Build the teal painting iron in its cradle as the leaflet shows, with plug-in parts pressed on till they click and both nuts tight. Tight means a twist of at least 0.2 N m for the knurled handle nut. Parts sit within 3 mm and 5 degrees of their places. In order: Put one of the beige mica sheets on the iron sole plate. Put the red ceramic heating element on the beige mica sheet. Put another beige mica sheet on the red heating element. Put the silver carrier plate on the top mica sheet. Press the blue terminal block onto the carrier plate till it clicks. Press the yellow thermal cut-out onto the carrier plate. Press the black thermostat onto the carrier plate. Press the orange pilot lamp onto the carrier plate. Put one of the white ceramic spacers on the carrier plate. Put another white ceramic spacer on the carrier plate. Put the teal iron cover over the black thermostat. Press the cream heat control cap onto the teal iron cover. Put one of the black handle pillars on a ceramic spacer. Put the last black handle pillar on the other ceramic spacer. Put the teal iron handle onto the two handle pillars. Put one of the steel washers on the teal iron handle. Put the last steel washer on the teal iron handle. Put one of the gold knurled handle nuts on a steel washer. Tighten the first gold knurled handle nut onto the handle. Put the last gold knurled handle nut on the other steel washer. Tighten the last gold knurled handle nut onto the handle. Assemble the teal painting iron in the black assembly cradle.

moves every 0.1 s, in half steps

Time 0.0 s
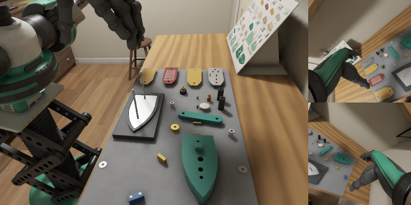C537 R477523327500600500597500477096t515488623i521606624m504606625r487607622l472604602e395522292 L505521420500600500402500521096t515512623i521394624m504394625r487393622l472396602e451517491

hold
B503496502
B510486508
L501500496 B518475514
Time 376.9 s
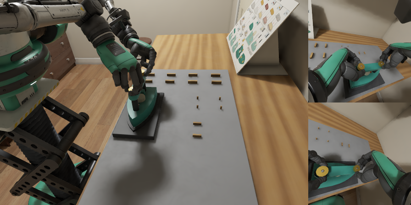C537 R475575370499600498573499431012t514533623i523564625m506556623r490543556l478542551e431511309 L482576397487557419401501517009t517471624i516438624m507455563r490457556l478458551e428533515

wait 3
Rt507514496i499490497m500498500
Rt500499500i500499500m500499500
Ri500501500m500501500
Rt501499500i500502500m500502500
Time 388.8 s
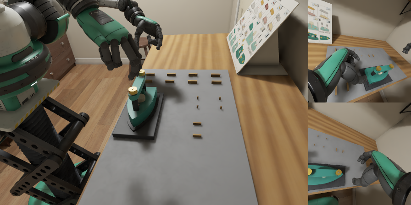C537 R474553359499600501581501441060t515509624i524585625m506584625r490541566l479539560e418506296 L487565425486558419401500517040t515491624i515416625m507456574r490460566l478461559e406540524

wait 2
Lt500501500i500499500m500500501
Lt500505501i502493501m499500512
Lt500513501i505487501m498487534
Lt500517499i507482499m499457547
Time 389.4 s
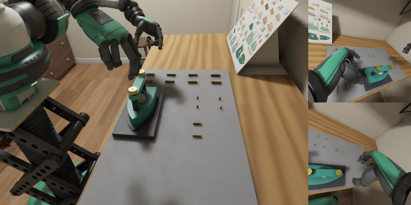C537 R474553359499600501581501441060t515509624i524585625m506584625r490541566l479539560e418506296 L487565425486558419401500517056t515500625i518406626m505452598r490460566l478461559e406540524

Lt500516498i506488499m501442538
Li504492499m502456517
Li502496499m501476502
Lm500490500
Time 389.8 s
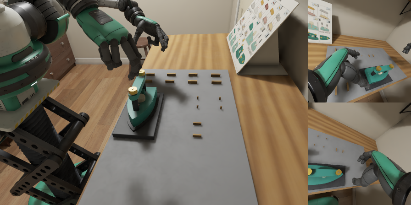C537 R474553359499600501581501441060t515509624i524585625m506584625r490541566l479539560e418506296 L487565425486558419401500517096t515512623i523396625m506399625r490460566l478461559e406540524

Lm500493500
Rt500499500i499501500m500499500
Rt500495501i498506501m499490498
Rt500487501i495514501m499471481
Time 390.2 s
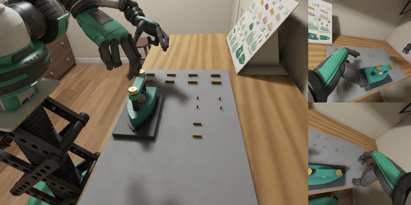C537 R474553359499600501581501441062t515506625i523589626m505578624r490541566l479539560e418506296 L487565425486558419401500517096t515513623i523396625m506393626r490460566l478461559e406540524

Rt500482499i494517499m500464463
Rt500484498i494514497m501472459
Ri495507498m501487471
hold
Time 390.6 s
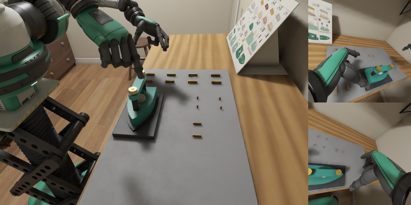C537 R474553359499600501581501441071t515488623i516606624m506544580r490541566l479539560e418506296 L487565425486558419401500517096t515513623i523396625m506393626r490460566l478461559e406540524

Rm500498493
Ri500501500m500500496
R500500498502498500500t500508501i500497501 L500498498502500500500t500496501i500504500m500504499
R499504496507496494500t500514501i500491501 L499492494508500498500t500491502i500509501m500510500
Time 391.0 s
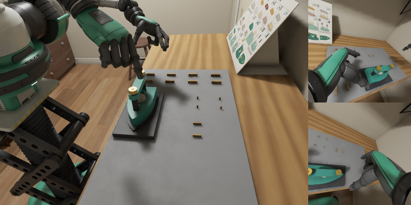C537 R474553359500600502581501442066t515492624i515603625m506543575r490541566l479539560e418506296 L487565425486558420401500517096t515510623i523400626m506396625r490460566l478461559e406540524

R499510494514492490500t500516501i500489501m500500499 L497484486514500497500t500487501i500510500m500512500
R496518493521488487500t500513500i500488500 L493480473521502495500t500486500m500513500
R496526493527486483500t500513500i500489500 L491480463528502495500t500489500m500512500
R499532494531484482500t500513500i500488500 L492482457532502494500t500489500i501505499m500512500
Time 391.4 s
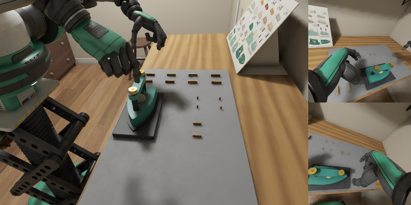C537 R474557359509598518586501449040t515510624i515587625m506543574r490541566l479539560e412512287 L486562420487571431402500518070t515495624i523408626m506412625r490460566l478461559e411536523

R499534494531484482500t500507500i500488500 L491486455533502492500t500487500i500511500m500512500
R499534496531484482500t500504500i500495500 L491490455533502492500t500488500i500511500m500512500
R499534496533484484500t500502500i500495500 L489490455534502494500t500490500i500511500m500511500
R500534498534484486500t500505500i500495500r500500499l500501499 L489494455534502494500t500498500i500511500m500505500
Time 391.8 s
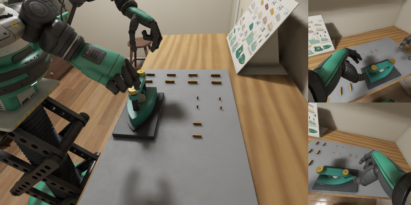C537 R475564359517590541592501460029t515516624i515578625m506543574r490541566l479539560e400523277 L484560411490586450402500519042t515481625i524422626m506426625r490460566l478461559e423527517

R500534498534484486500t500498500i500499500r500499500l500501500 L491496455533502492500t500498500i500505500m500504500
R500534502534484486500t500499500i500500499 L491500455533502492500t500497500i500505500
R503532503534484488500t500499500i500501500 L489502455533502492500t500501500i500501500m500501500
R503532505535482490500 L489508455533500492500t500494499i500506499m500504499r500500499l501500499
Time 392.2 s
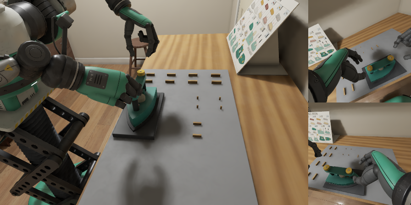C537 R475570361518576563596501471029t515516624i515577625m506543574r490540566l478540560e388533272 L482561403495596472402501520037t515480625i524428626m506428625r490460566l478461559e436516506

R504532507535484490500r500501500 L492512457533500492500t500499500i500501500m500499500r500501500l501500500
R504528509533486492500 L493520463531502492500t500498500m500499500r500500501
R505526513527488493500e493510498 L495522470529502493500r500500501
R507524521519492495500 L495524481524502496500
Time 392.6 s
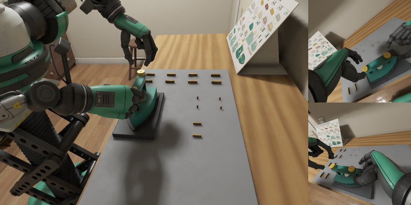C537 R475575363515561578598500480028t515517624i515577625m506543574r490540566l478540560e384537271 L481565397499600492402501521035t515478624i524429626m506428625r490460567l479461559e445507491

R507520527510496498500 L498522490517502496500
R505520528504498501500 L498522499510500498500
R505514521 L498518500504500499500e505498488
R503508512 L498510500e501496494
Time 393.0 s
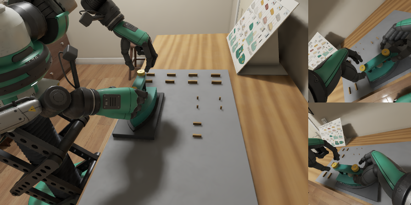C537 R476579369514557581598501483028t515517624i515577625m506543574r490541566l478540560e389539272 L481569396501600500402501522035t515478624i524429626m506428625r490460567l479461559e448506485

hold
hold
L500500500
hold
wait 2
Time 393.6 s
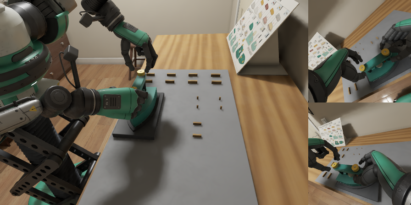C537 R476579369514557581598501483028t515517624i515577625m506543574r490541566l478540560e389539272 L481570396501600500402501522035t515478624i524429626m506428625r490460567l479461559e448505485

R499498502t500504500i500496500 L500504502
R497498505500498498500t500509500i500490500 L501510504500498502500
Rt500512500i500488500 L501514504
R500500502t500505500i500494500 L501512504
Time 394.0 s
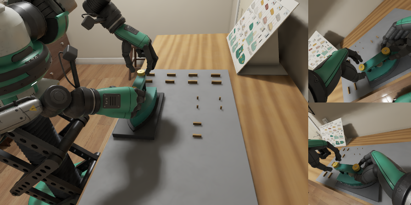C537 R476579369514557581599500483014t515526624i515567626m506543574r490541566l478540560e389539272 L481572396500600500402500521035t515478624i524429626m506428625r490460567l479461559e448506485

Rt501509498i501491498m500500499r500500499l501500499
Rt502520494i503480493m500500497r500500497l501500498
Rt503532488i505470487l501500497
Rt503532487i505469486m500500497r500500497
Rt503533487i505469486m500500497r500500497l500500498 L500500500
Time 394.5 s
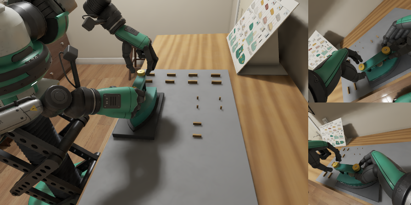C537 R476579370514557581599500483011t515528624i516564625m506543571r490540563l479540557e390539272 L481572397500600500402500521035t515478624i524429626m506428625r490460567l479461559e448506485

Rm500500497r500500497l500500498
Rt503531488i504470487m500500497r500500497l500500498
Rt503529489i504473489m500500497r500500497l500501498
Rt503526490i503475490m500500497l500501498
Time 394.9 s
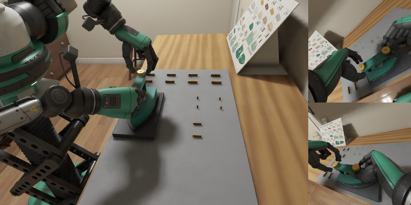C537 R476579370514557581599500483011t515528624i515564625m506543567r490540560l479540554e390539272 L481572397500600500402500521035t515478624i524429626m506428625r490460567l479461559e448506485

R500502500t502524492i504477492m500500497r500501497l500501498
Rt503522493i504479493l500501498
Rt502521493i503480493m500501498l500501498
Rt501519494i503481494r499501499
R500500500t501518495i502482494
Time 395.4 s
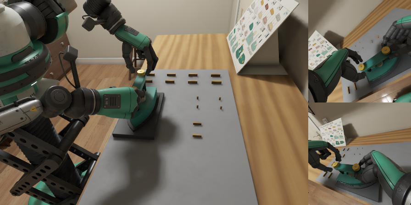C537 R476579369514557581599500483012t516528624i515565625m506544563r490542557l478542551e389539272 L481572397500600500402500521035t515478624i524429626m506428625r490460567l479461559e448506485

Rm500501499
Rr500501499
Lt500497500i500504500m500502500
L500500498t500491500i500509500m500508500
Rt501520494i503481494 Lt500488500i500512500m500512500
Lt500490500i500506500m500511500
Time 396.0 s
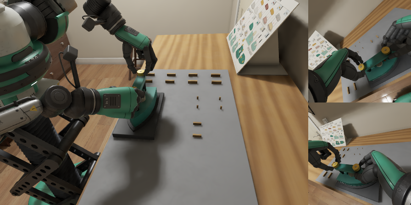C537 R476579369514557581599500483012t515528624i515565625m506545563r490542556l478542551e389539272 L481572396500600500402500521021t515471625i524436626m506435625r490460567l479461559e448506485

L500500500t500496500i500502500m500505500
L500502500t501489496i499507497m500504497r500500498l500500499
Lt502479492i498512496m500509495r500500497l500500497
Lt502481493i498511496m500508496
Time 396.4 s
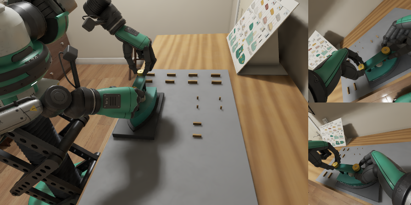C537 R476579369514557581599500483012t515528624i515565625m506545563r490542556l478542551e389539272 L481573396500600500402500521016t515469624i524438625m506437625r490460565l479461558e449506485

Lt502480493r500500497
Lt502479492i498512496m499509496r500500497l501499498
Lt502478492m499510496l501499498
Lr500500497l501499498
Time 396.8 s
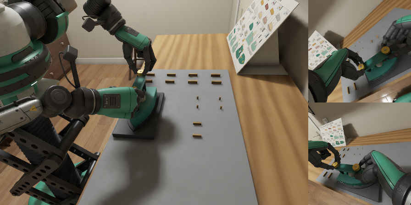C537 R476579369514557581599500483012t515528624i515565625m506545563r490542556l478542551e389539272 L481573396500600500402500521015t515468624i524439625m506438625r490460561l479460555e449506485

L500498500500502502500r500500497l500500498
L500498500500518502500
L500500500498532500500t503479492m500509496r500499497l500500498
Rt501519494i503482494r500501500 L500498500498532499500
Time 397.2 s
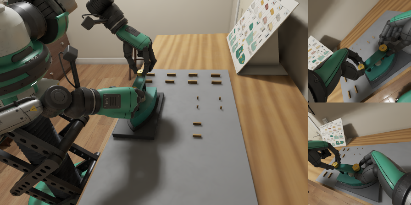C537 R476579370514557581599500483012t515528624i515565625m506545563r490542556l478542551e389539272 L481573397500600500406500535015t517468624i524439625m505438625r490460558l479460553e448508488

L500498500500526500500
L500498498500536500500t500476490i497514495m500510495r499499499l500499499
Ri503481493 L500498498500546500500t499473489i497516494m500512495e486514528
L500498500498534500500t498471488r500499499
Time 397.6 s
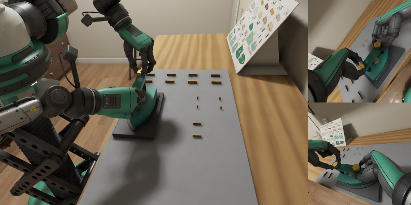C537 R476579369514557581599500483012t515528624i515565625m506545563r490543556l478542551e389539272 L481573397500600500419499558014t520468624i524438625m505439624r490459557l478459552e446511493

Rt501521493i503480493 Lt497471487i497517493m500512494r500499499
Rt502522493i504479493 Lm500511495
Rt502523492i504479492 Lt495473488i497516494r500498499l500500499
L498498499500502500500
Ri503478492 L498498500500508500500t494474489m501510495
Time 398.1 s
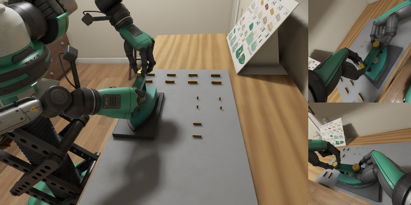C537 R476580369514557581599500483012t516528624i516565625m506545563r490543556l478542551e389539272 L481573396499600500420500560014t520468624i523438625m505439624r490457556l478458551e445512494

L500498500500512500500
Rt501525491i503477491 Lt493475489i498515494
L498498499500504500500
Lt491475490m500509496
Rt502524492 Li498515495
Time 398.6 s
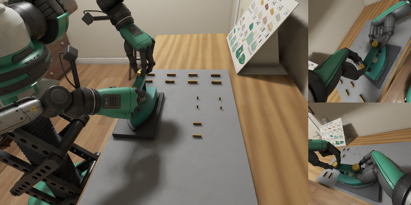C537 R476580369514557581599500483012t515528624i516565625m506545563r490543556l478542551e389539272 L481573396500600500423500564014t520468624i523438625m506439624r490457556l478459551e445513495

Lt491474489m500510496
L498498500500508500500t491474489
Rt501523492i502478492 L500498500500512500500
L500500500500510500500t490475489
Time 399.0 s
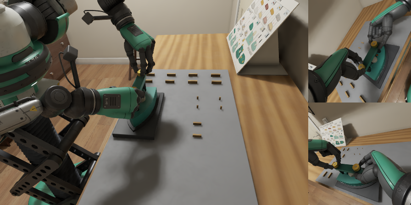C537 R476579369514557581599500483012t515528624i515564625m506545563r490543556l478542551e389539272 L481573396500600500426500567014t519468624i523438626m506439625r490457556l478459551e445513496

Rt501522493i503479493
Ri504480493 Lt489476490i498514495m500509496
Rt502521493
Rt501520494i503481494
L500498500500508500500t488476490
Ri502480493 L500498502500512500500
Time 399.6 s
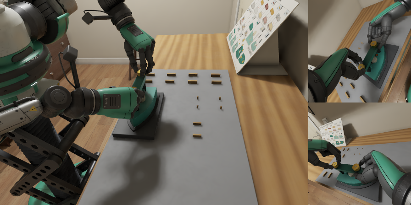C537 R476579369514557581599500483012t515528624i515565625m506545562r490543556l478542551e389539272 L481573396500600500427500569014t519468624i523438626m506438625r490457556l478459551e445513496

L500498502500510500500
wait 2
Rt501515496i503486496 Lt496483494i499511497m500507497
Rt500505499i501495499 Lt496494498i500504499m500503499
Rt500499500i500501500 Lt500501500i500499500m500499500
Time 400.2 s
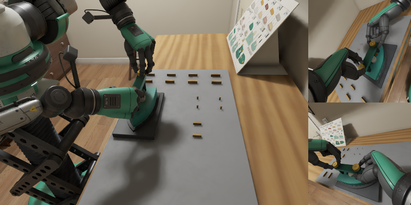C537 R476579369514557581599500483013t516526624i516565625m506545562r490543556l478542551e389539272 L481573396500600500430500571015t520468624i524438626m505438625r490457556l478459551e444514496

Rt500499500i499501500 Lt499502500i499498500
Rt500499500i500502500 Lt499502500i499498500m500498500
Rt500498500i500502500 L500500500t498502500i499498500m500498500
Rt500495500i500506500m500499502r500499501l500499501 Lt498505500i500494500m500494500r500501501l500501501
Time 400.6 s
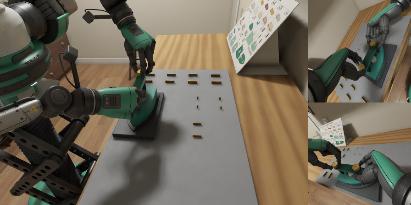C537 R476580369514557581599500483017t516524624i515568625m506545563r490543556l478542551e389539272 L481572396500600500430500572021t520471624i523435626m505436625r490457556l478459551e444514496

Rt500489500i500511500m500499506r500500503l500500503 Lt496512500i500490499m501488500r500501502
Rt500485500i500515500m500498507r500498506l501498505 Lt496517500i500486499m501484500r500502506l500501504
Ri500512500m500499507r500499503l500499503 Lt497516500i500485499m501484500r500501504l501501504
Rm500500506r500497504l501498504 Li500490500m500490500r500502507l501501506
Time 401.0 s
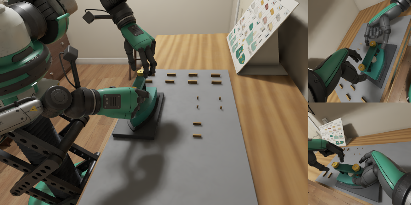C537 R476580369514557581599500483038t515510624i515583625m506543571r490541561l478540555e389539272 L481573396500600500430500572055t516488624i523419625m506418625r490459561l478460555e444514496

Rt500498500r500498504l500499504
Rl501499503 Lr500501504l500501504
Rm500500501 Ll500500502
Rr500501501l500500501 Lr500500501
Rr500501501l500500501
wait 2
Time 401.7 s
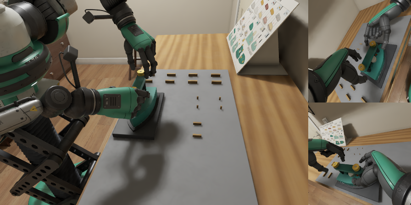C537 R476580369514557581599500483040t515509624i515584625m506543574r490540566l478539560e389539272 L481573396500600500430500572060t515491624i523416625m506415625r490460566l478461559e444514496

R499498496 L498496500
R496488484 L498482500
R494476468 L500466500
R491468453 L501452504
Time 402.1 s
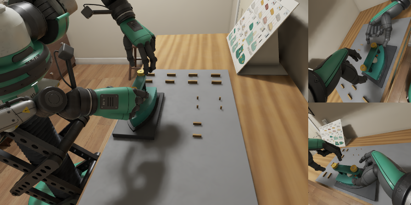C537 R475576365514557581599500483040t515509624i515584625m506543574r490540566l479539560e386538271 L481568397500600500431500572060t515491624i523416625m506415625r490460566l478461559e444513497

R490468443 L502446510e485482508
R488470433 L505444521
R488470425 L506444534
R486474427 L506452540
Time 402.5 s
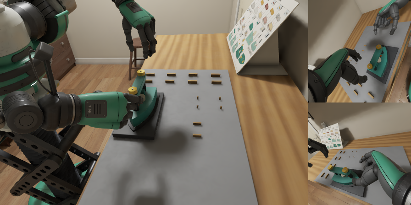C537 R473570350514557581598500483040t515509624i515584625m506543574r490540566l479539560e373537270 L482557402500600500431500572060t515491624i523416625m506415625r490460566l478461559e440511500

R489478437502498500500 L508462539
R491486455 L506472532
R494490468 L505482519
R496494484 L502490510
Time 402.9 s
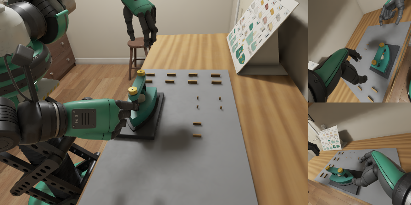C537 R471568341514557581599500483040t515509624i515584625m506543574r490540566l479539560e364538270 L483552407500600500431500572060t515491624i523416625m506415625r490460566l478461559e436512504

hold
hold
hold
hold
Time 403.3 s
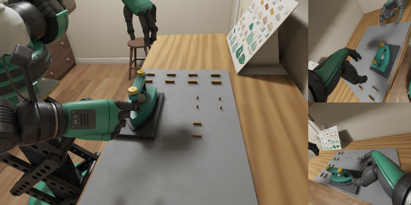C537 R471567341514557581599500483040t515509624i515584625m506543574r490540566l479539560e364538270 L483551408500600500431500572060t515491624i523416625m506415625r490460566l478461559e436512504

hold
R500500500
hold
hold
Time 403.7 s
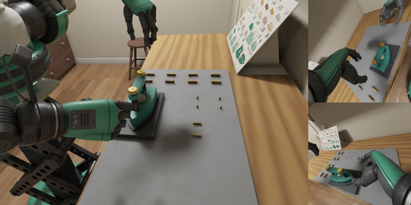C537 R471567341514557581599500483040t515509624i515584625m506543574r490540566l479539560e364538270 L483551408500600500431500572060t515491624i523416625m506415625r490460566l478461559e436512504

L500500500
done
